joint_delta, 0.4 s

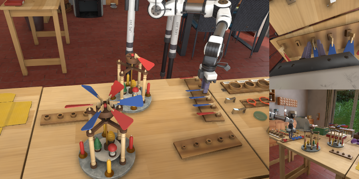R joints -80 97 103 106 90 77 -123, 668 243 41, 0 6 -100, 99 12 1, 20. Torso joints 655. Base. Camera 1594 -136 703, -80 2 -59, -1 100 5

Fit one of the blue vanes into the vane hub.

R500499501500501499500480
